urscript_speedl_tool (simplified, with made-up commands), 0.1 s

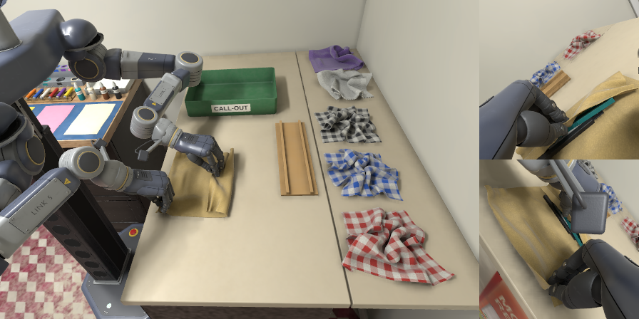R -251 610 486, 0 100 0, 92 0 38, 0, tips 15 41 125, 22 52 126, 5 49 125, -13 47 122, -28 49 109. L -111 608 582, 40 91 -10, -88 42 22, 0, tips 13 -44 125, 22 -51 126, 2 -50 125, -13 -47 122, -28 -49 109. Base. Camera 641, -5 70 72, 100 7 0

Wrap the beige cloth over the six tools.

right: speedl(in_tool([0.000, 0.000, 0.000, 0.00, 0.00, 0.00]), a=5)
right: rq_move(255)
right: set_thumb([0.000, 0.000, 0.000])
right: set_index([0.000, 0.000, 0.000])
right: set_middle([0.000, 0.000, 0.000])
right: set_ring([0.000, 0.000, 0.000])
right: set_little([0.000, 0.000, 0.000])
left: speedl(in_tool([0.009, 0.005, 0.003, 0.05, 0.00, 0.02]), a=5)
left: rq_move(254)
left: set_thumb([0.000, 0.000, 0.000])
left: set_index([0.000, 0.000, 0.000])
left: set_middle([0.000, 0.000, 0.000])
left: set_ring([0.000, 0.000, 0.000])
left: set_little([0.000, 0.000, 0.000])
set_base([0.000, 0.000, 0.00])
